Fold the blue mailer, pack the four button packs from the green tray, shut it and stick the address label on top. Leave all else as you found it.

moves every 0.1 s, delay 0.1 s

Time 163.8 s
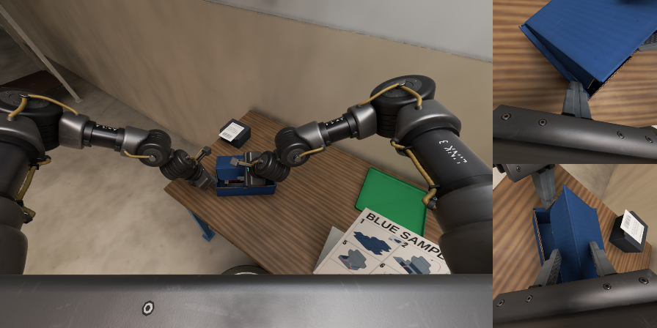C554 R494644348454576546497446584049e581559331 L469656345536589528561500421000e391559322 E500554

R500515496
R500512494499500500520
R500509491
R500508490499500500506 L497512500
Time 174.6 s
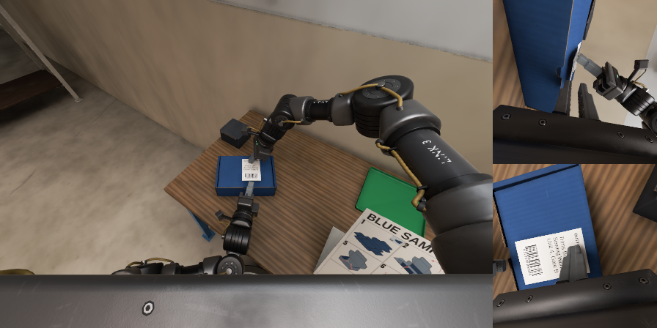C554 R505655367462593500500500600000e572559332 L505650335521518596502402517020e432642257 E500554

R501496499 L500484470e506504460
R500492498 L500488481e505502473
R500489494
R500493481 L500498499
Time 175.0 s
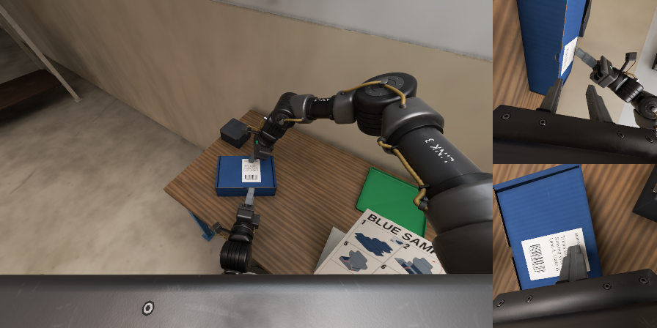C554 R505653366463593500500500600000e573558331 L505645325521518596502402518040e433643241 E500554

R500498472
R500505476
R501509487
R500512495
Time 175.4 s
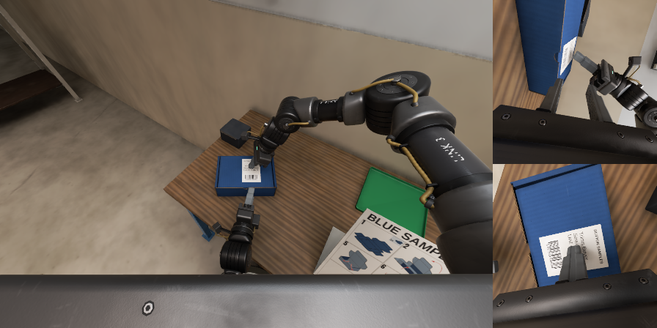C554 R505654358462593500500500600000e577557331 L505645325521517596502402517040e433643241 E500554

R500512499
R500509500
hold
L500501501
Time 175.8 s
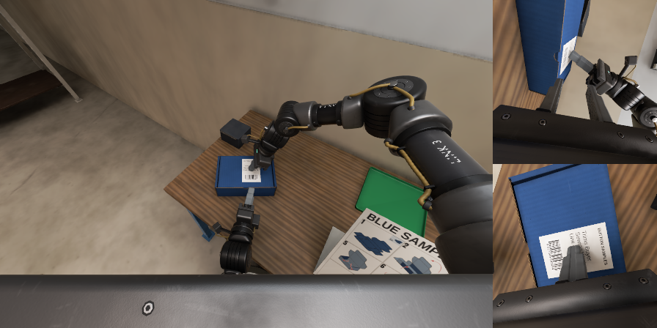C554 R505656358462593500500500600000e577559331 L505645325521517596502402517040e433643242 E500554

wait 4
R500506500
R500501500
R500496500
R500492498
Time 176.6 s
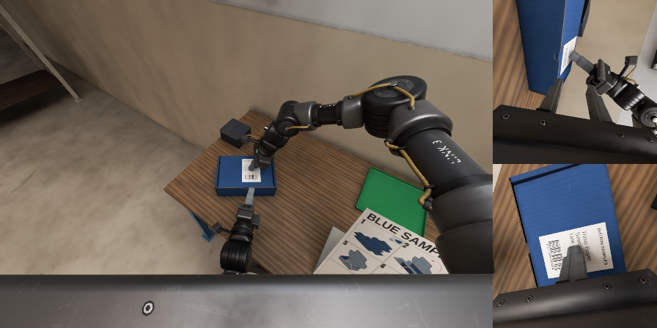C554 R505656357462593500500500600000e578558331 L505645325521517596502402517040e434643241 E500554

R500489494
R501493482
R500498472
R500505475
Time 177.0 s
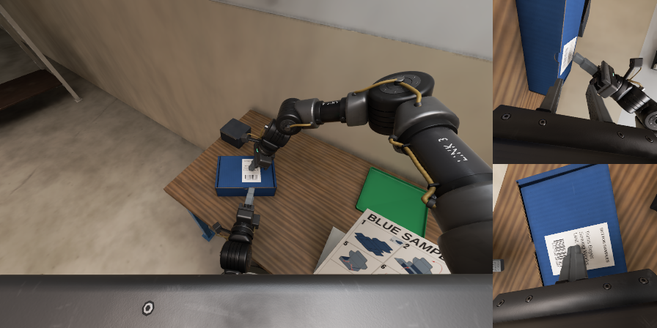C554 R505653353463593500500500600000e581557330 L505645325521517596502402517040e434643241 E500554

R500509486
R500512496
R499512499
R500508500
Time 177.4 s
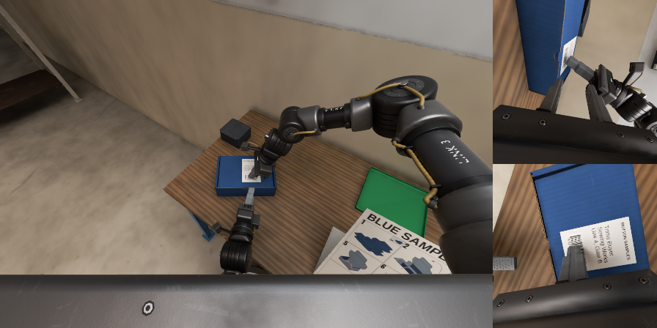C554 R505656348462593500500500600000e581559330 L505645325521517596502402517040e434643241 E500554

R500507500
hold
hold
hold
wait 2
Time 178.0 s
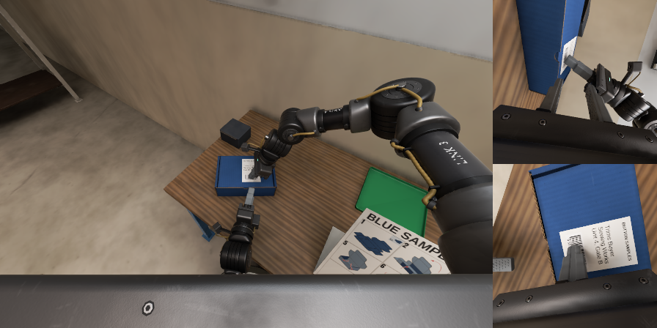C554 R505656348462593500500500600000e581559330 L505645325521517596502402517040e433643242 E500554

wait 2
R500494498e500492501 L490494501500500500510
R501481496500500500521e504482501 L481486499500500500527
R510466494 L470477497
R524460490500500500540 L465472495500500500531e477498483
R537461487500500500537 L463471494e476498481
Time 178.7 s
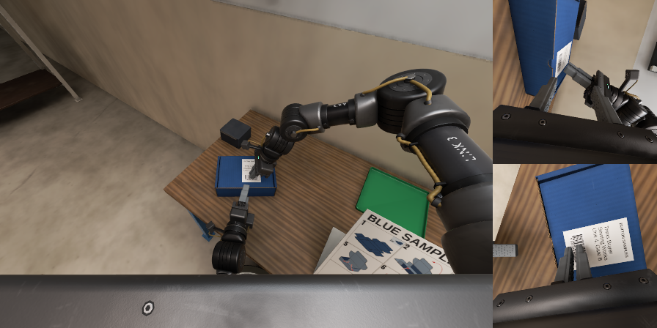C554 R506650346462593500500500600013e584554329 L499641324521518596502402518065e429643240 E500554

R543466487500500500540 L466473495501500500510
R544470489499500500535 L472478497
R541473490499499500534 L479484499
R533478492 L488491499500499500500
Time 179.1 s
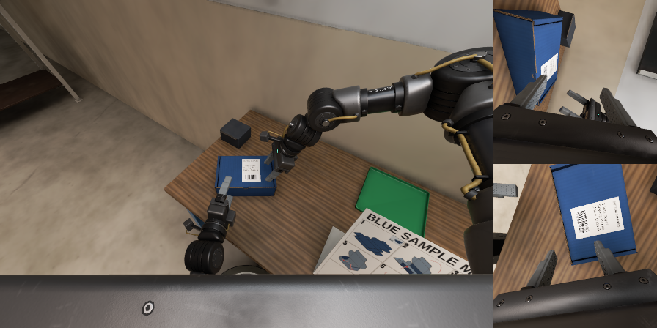C554 R522636342462593500500500600071e600543325 L485630323521517596502402517090e419642235 E500554

R525483493
R514491496
hold
hold
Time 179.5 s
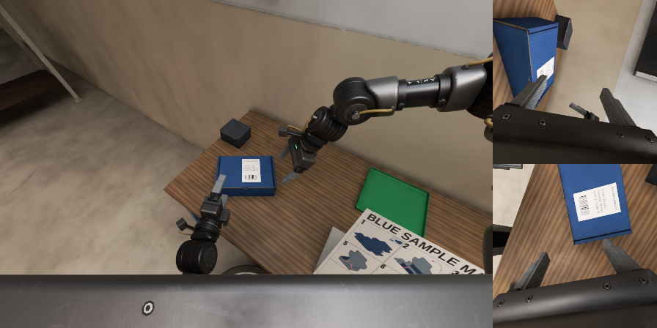C554 R532629339462593500499500600090e611538320 L482628322521517596502402517090e417642235 E500554

hold
hold
hold
hold
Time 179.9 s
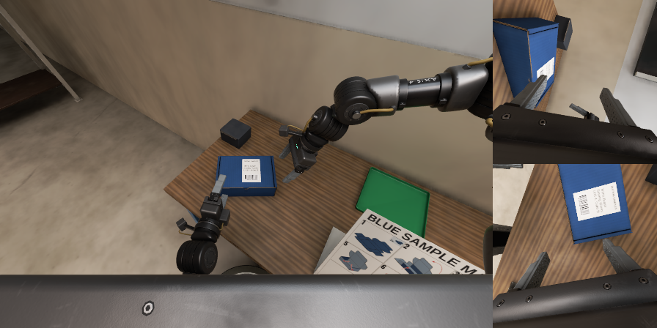C554 R532629339462593499499500600090e611538319 L483628322521517596502402517090e418642234 E500554

L500500499
L500500499
hold
hold
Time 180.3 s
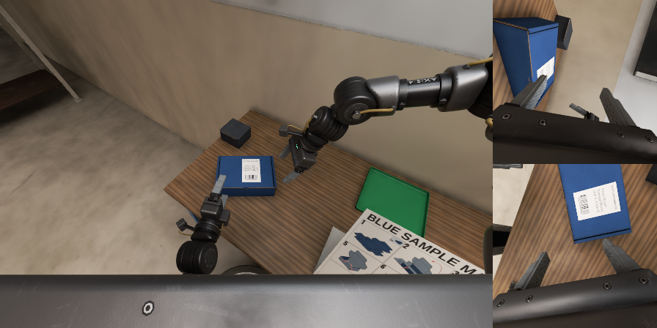C554 R532629339462593499499500600090e611538319 L483628322521517596502402517090e418642234 E500554

hold
hold
hold
hold
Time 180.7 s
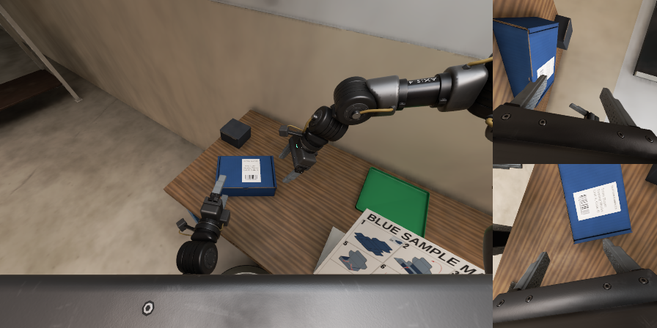C554 R532629339462593500499500600090e611538319 L483628322521517596502402517090e418642234 E500554

hold
hold
hold
hold
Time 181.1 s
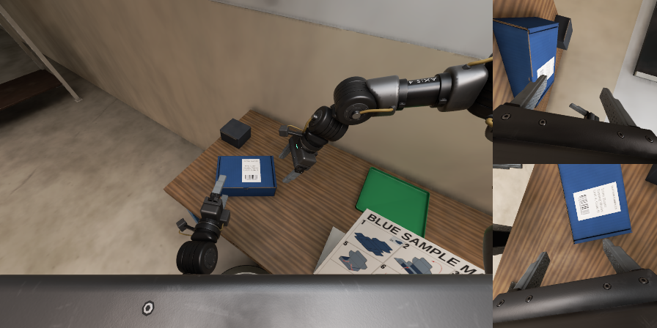C554 R532629339462593500499500600090e611538319 L483628322521517596502402517090e418642234 E500554

done
